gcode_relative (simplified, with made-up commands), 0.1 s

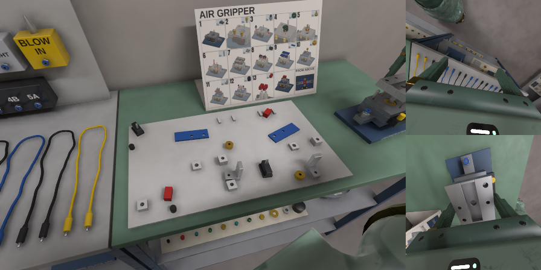R 299 -747 998, 2 1 -100, -99 14 -2, 84. L 268 410 1123, 0 0 -100, 0 100 0, 110. Base. Head -29 49. Camera 156 -38 1318, 58 -32 -75, -48 -88 0

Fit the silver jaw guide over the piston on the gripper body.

T1 G91 G1 X-0.9 Y-0.4 Z-2.9 A0.0 B0.0 C0.0 S73.8
